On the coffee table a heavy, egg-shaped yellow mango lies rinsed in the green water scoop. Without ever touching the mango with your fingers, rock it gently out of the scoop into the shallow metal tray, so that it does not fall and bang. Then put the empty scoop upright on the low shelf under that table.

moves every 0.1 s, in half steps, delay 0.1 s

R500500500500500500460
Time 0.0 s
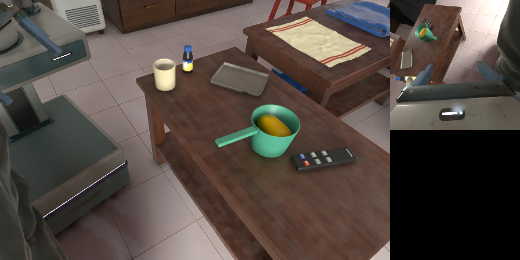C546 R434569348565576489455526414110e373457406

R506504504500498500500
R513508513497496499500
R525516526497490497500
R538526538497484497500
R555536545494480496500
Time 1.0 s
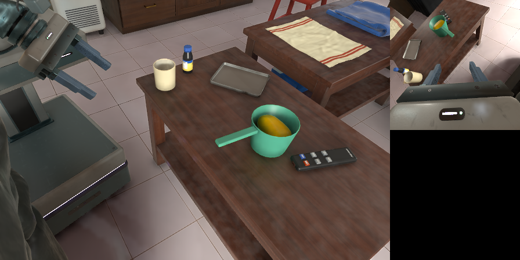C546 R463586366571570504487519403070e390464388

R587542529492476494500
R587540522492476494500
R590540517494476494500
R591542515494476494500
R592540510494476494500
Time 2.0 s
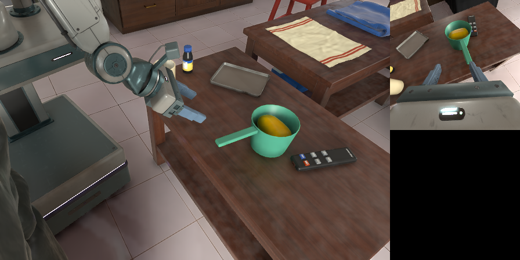C546 R511607371571565526529506405070e425493369

R586534493494482496500
R575528492494484496500
R557520494494488496500
R536514495497492497500
R520506496499496498500
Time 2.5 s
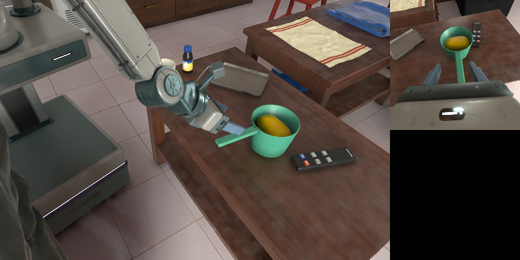C546 R529614369569564533543500409070e436508367

hold
hold
R500500500
R500500500
R500502500
R503508501
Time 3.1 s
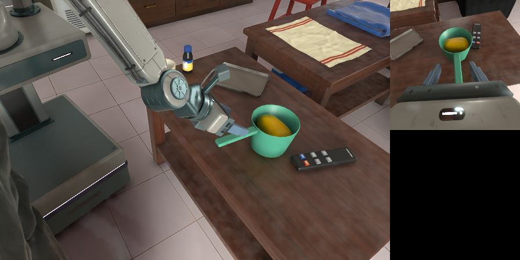C546 R530614369569564533543500410070e436509367

R507518502
R513532502
R516542503
R518544505
R518538505500500500472
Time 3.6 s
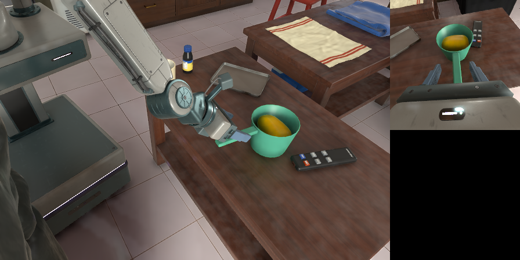C546 R533623369569564533543500410070e440517366

R517530507
R513522506
R510514505
R506510504
hold
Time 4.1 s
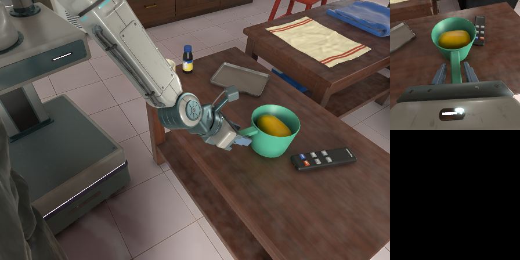C546 R537629371569564533543500410042e443523367

R502500499
R501498497500500500460
R500500500500500500460
R500500500500500500460
R498500501500500500478
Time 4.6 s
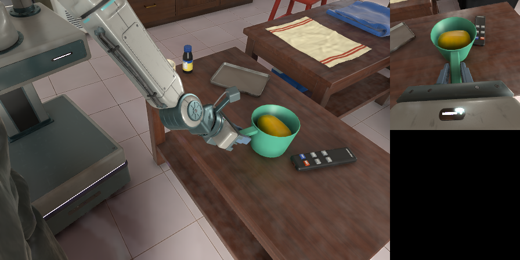C546 R537629371569564533543500410022e443523367

hold
hold
hold
hold
R500492500
R500484500
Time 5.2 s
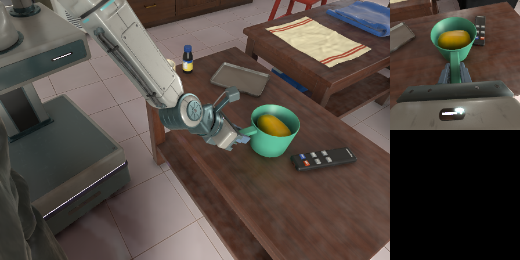C546 R537629371569565533543500410022e443523367

R502472499
R502466499
R500468500
R500476500501500496500
R500486500
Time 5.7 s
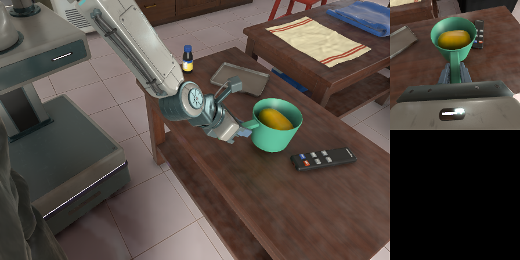C546 R537622371569565533543500410022e442517369

hold
hold
hold
R502492499501496497500
R504488499499492498500
R507480502496486501500
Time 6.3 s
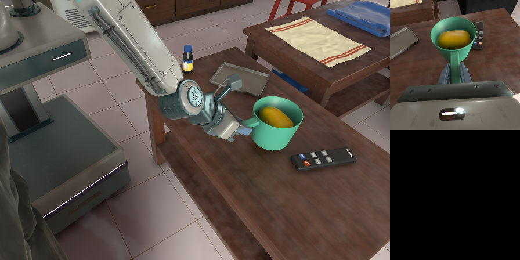C546 R537621371568565534545500411022e442517369

R509474508495480504500
R512470511491474505500
R513470513487472506500
R515466520483472507500
R516462524483472506500
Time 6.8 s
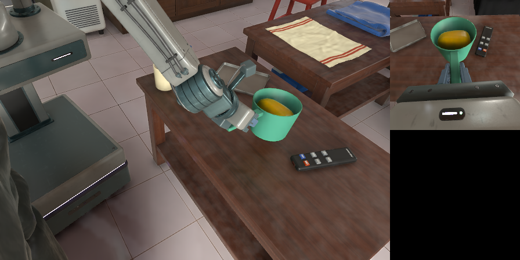C546 R540614373554573541564496423022e447515380

R517454528482472504500
R516446531480472504500
R517436539480472504500
R517430541480474504500
R518430543478474503500
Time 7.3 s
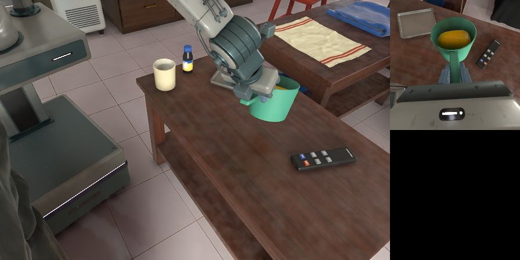C546 R544600382537584539583489445022e451511393

R518430549477474501500
R517436553479474499500
R515444554479474499500
R513468555479476499500
R514496556478476497500
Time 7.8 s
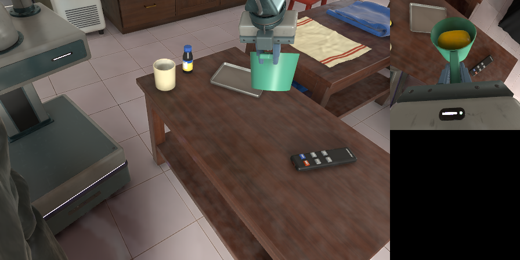C546 R549584395527593526594481471022e452508407

R512530557475476495500
R510550558475476495500
R506564559475478495500
R503564556477480493500
R500554552476484491500
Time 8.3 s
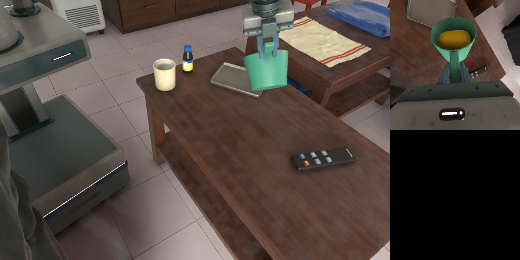C546 R553598412526596506596474499022e455513423

R496540546476488491500
R493524538477492493500
R493512530481496494500
R495504518486498494500
R497500509491500497500
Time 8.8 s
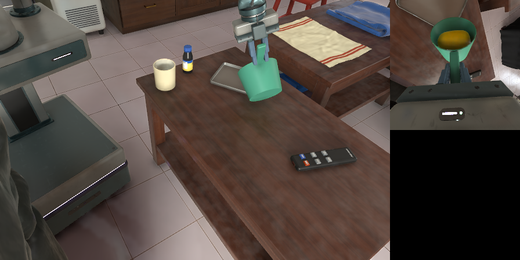C546 R552605421532594489595469511022e453513438

R497498505
hold
hold
R497498505497500499500
R495498510491500497500
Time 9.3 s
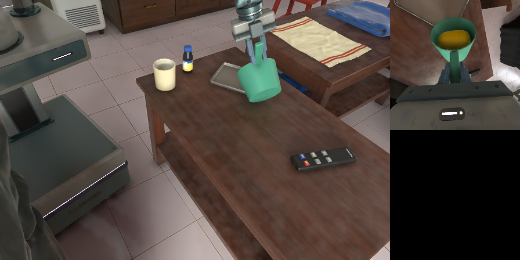C546 R551605422532593485594469512022e452514440

R494500521484500495500
R492500528479500492500
R488502533474500490500
R486502536474500490500
R487500538474500490500
